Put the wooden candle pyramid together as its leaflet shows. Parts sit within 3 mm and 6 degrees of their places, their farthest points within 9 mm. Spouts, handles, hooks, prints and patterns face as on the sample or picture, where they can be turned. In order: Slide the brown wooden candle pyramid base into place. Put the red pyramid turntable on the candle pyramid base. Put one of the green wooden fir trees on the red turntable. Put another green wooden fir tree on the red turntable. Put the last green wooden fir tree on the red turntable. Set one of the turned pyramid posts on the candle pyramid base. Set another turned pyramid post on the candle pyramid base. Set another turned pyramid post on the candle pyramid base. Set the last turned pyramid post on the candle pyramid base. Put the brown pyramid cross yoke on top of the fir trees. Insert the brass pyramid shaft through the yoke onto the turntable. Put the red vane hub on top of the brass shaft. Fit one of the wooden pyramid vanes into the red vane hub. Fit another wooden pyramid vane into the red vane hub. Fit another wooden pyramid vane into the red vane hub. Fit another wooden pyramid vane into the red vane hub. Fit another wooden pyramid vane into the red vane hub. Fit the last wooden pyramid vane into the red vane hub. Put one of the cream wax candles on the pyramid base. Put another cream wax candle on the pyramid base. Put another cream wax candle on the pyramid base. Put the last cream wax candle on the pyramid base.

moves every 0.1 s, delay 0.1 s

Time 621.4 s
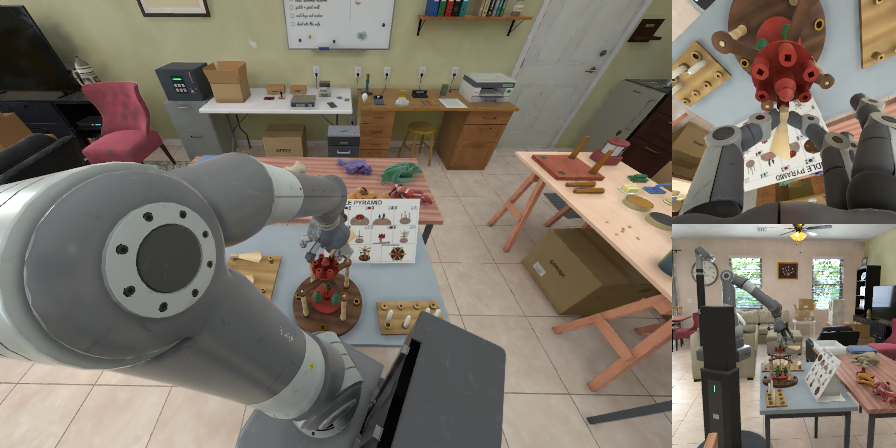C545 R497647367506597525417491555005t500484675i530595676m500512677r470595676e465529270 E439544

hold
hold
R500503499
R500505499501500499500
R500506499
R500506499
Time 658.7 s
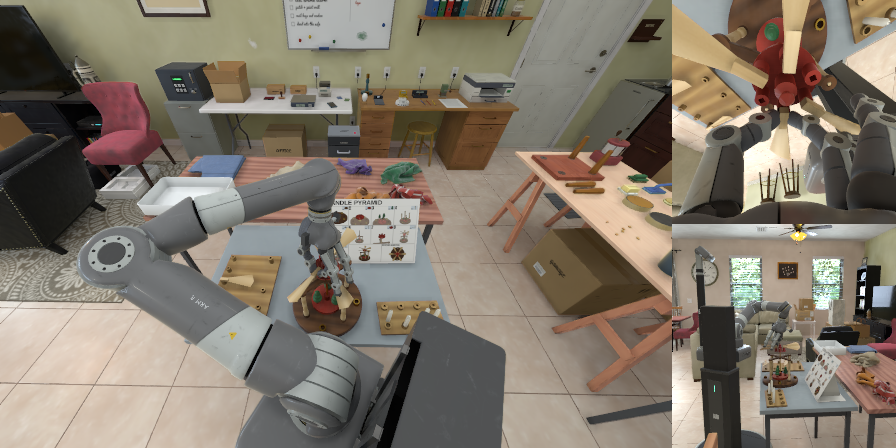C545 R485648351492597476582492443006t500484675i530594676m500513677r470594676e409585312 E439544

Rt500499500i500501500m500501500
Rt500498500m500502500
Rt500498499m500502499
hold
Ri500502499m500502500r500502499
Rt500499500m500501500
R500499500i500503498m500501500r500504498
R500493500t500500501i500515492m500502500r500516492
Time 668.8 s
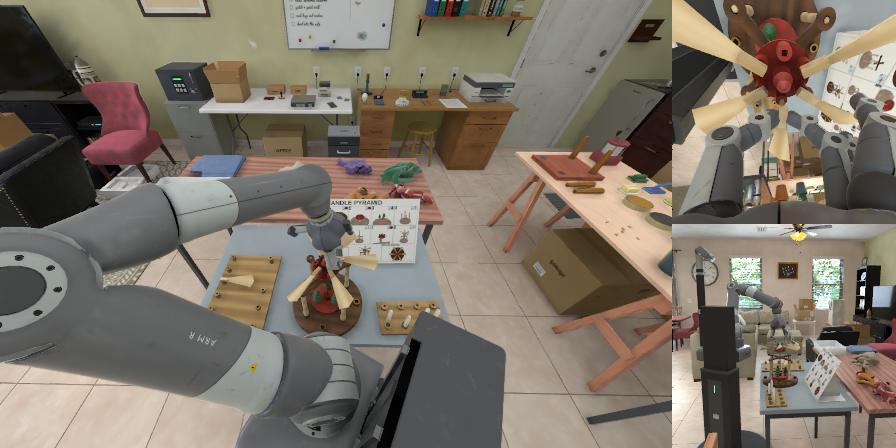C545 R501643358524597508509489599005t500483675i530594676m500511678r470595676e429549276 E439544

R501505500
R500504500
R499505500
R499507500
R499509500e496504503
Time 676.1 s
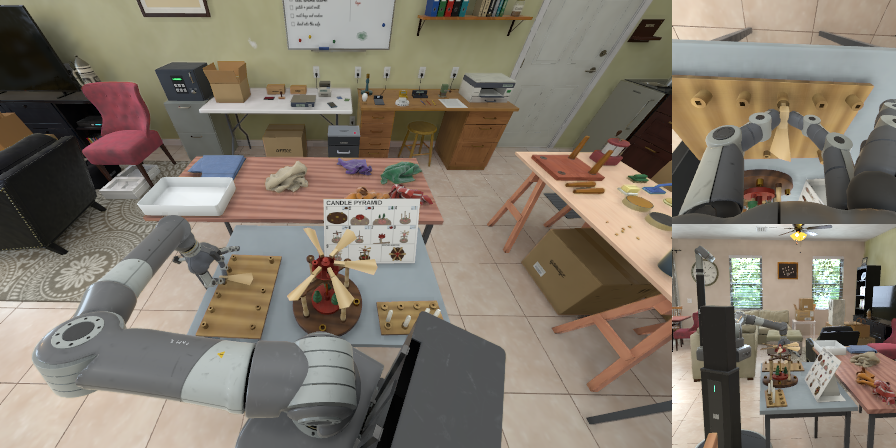C545 R388699380521598506503493600006t500485675i530619662m500514677r470620661e396608283 E439544

R500492500i500492506r500492506
R500497500i500492506r500492505
Ri500492505r500492505
Ri500492505r500492505
R501499500i500492505r500492505
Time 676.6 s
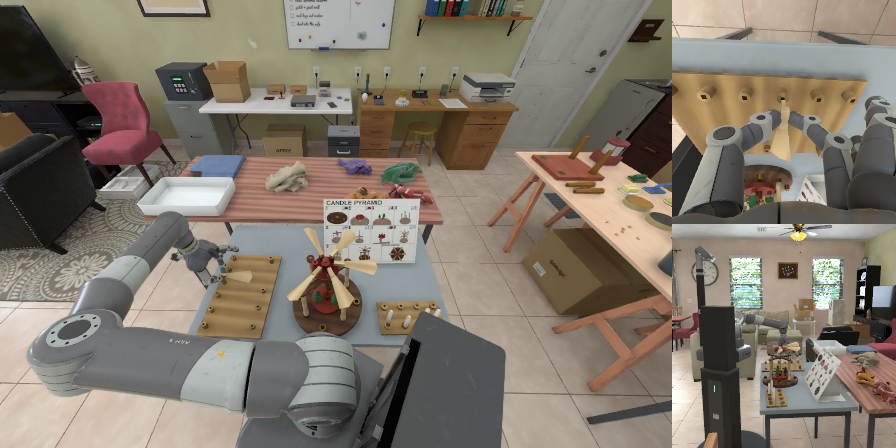C545 R388697380521598506503493600005t500485675i530607670m500514677r470608669e396606283 E439544

R502492500500502500500i500492505r500492505
R505483499500505500500i500493504r500492504
R511476498500512500500i500496502r500492504
R516474497500520500500e502491501
R521474497500526499500i500498500r500496502e502493502
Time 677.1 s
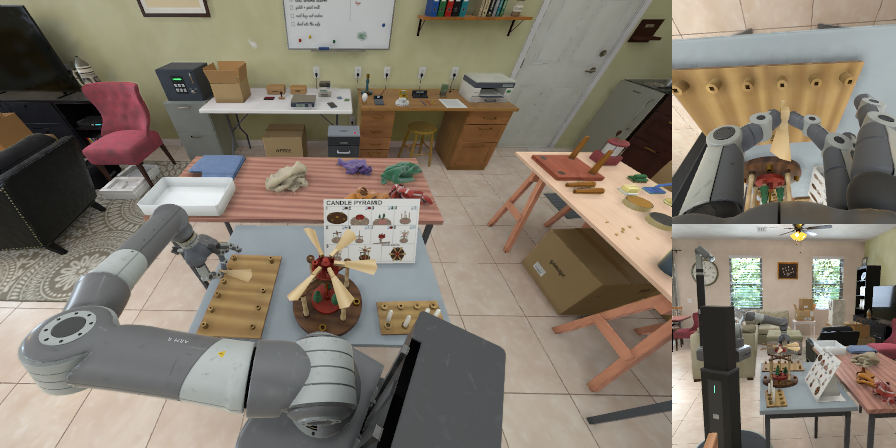C545 R392689380521598504517493598005t500485675i530599675m500514677r470597675e397602282 E439544

R523476496500528499500e502493504
R525477496499529500500i500497501e502493506
R527478496499530500500
R528479496499530499500
R528480495499529499500
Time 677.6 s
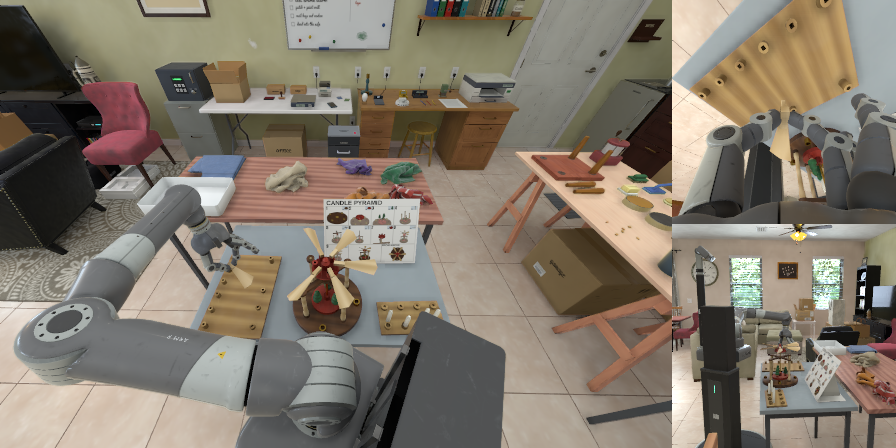C545 R407675377520598491570493571005t500485675i530596676m500514677r470595676e398597285 E439544

R529480495500529499500
R530480495500529499500e502496507
R530481495499529499500
R530482495499529499500
R530482495499529499500
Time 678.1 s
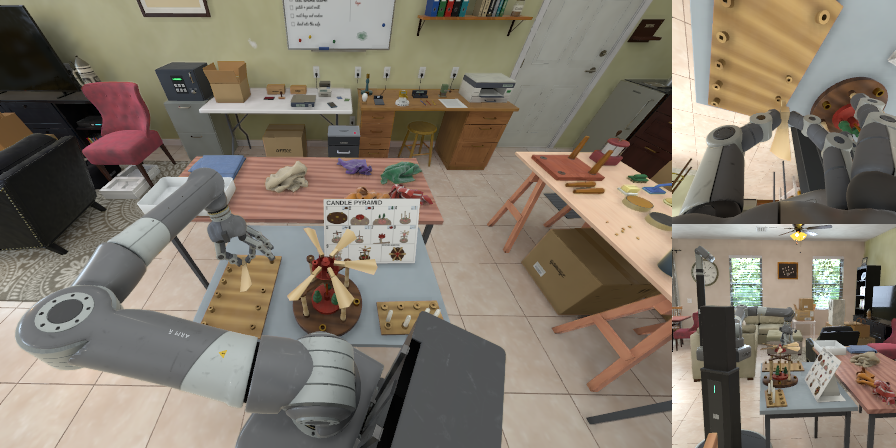C545 R423664373512597481597492522005t500485675i530595676m500514677r470595676e400593288 E439544

R530482494499529500500
R530482495499529500500
R530482495499529499500e504494512
R530482494499529499500e504495512
R529482494499528500500e505493513
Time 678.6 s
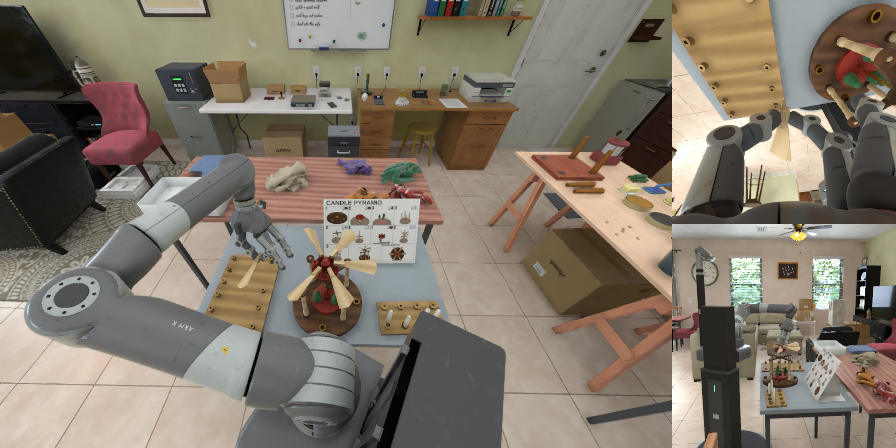C545 R439653370500597477594491466005t500485675i530595676m500514677r470595676e402589294 E439544

R530482494499528500500
R531482494499529499500
R530482494499529499500
R530482494499529500500
R530483494499528500500
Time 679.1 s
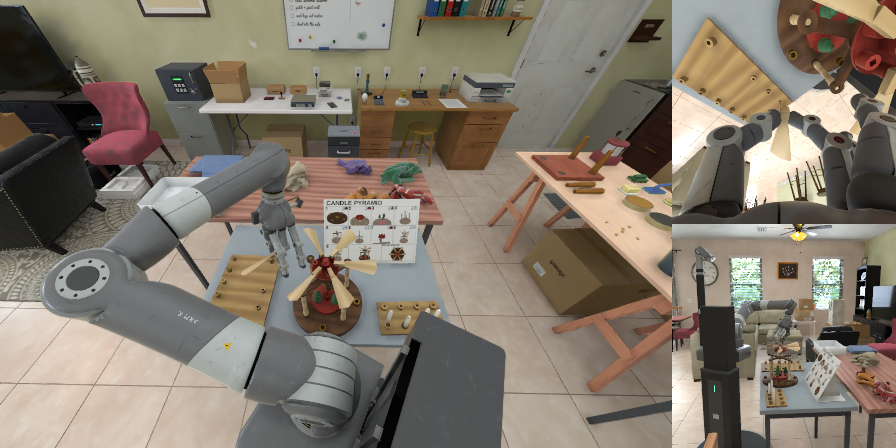C545 R456643366487597480560491421005t500485675i530595676m500514677r470595676e406585301 E439544

R531484493499528500500
R531485493499529500500
R531486493499529500500
R530489494499526500500
R528494494499522500500
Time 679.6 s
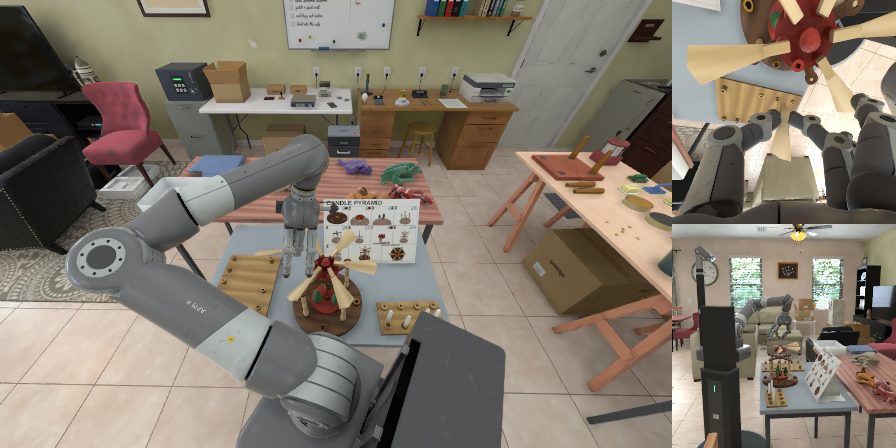C545 R473635363478597488510490401005t500485675i530595676m500514677r470595676e411582311 E439544

R524502494499517500500
R520510495500511499500
R511515498500505499500
R503515500e498516509
R501509500
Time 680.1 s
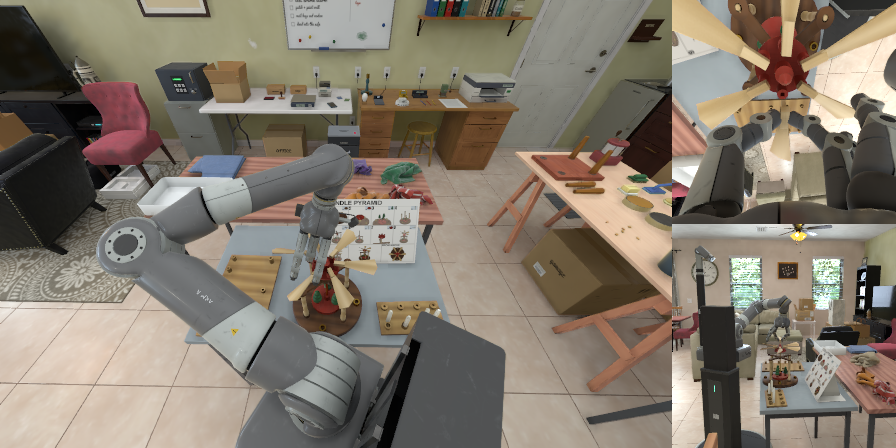C545 R481640361476597492492490401005t500485675i530595676m500514677r470595676e412587319 E439544

R500503500500500500500
hold
hold
hold
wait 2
R501502500500500502500
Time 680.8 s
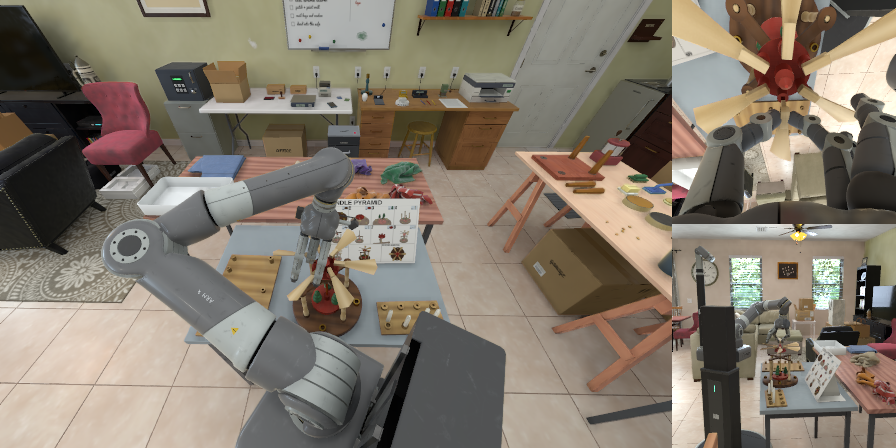C545 R481641361476597492492490401005t500485675i530595676m500514677r470595676e412588319 E439544

R503504500501500503500
R502505500
R499505499500499501500
R498504499
R500504500
